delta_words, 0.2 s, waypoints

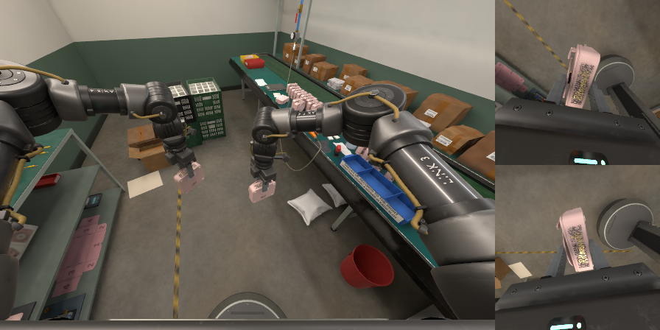R 57 541 415, 0 100 0, 45 0 -89, 41. L -236 479 431, 0 100 0, 80 0 -61, 41. Base. Head 0 46. Camera 744, 0 72 70, 100 0 0

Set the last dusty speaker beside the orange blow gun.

R right 0 close 6 L right 0 close 6 B548500492
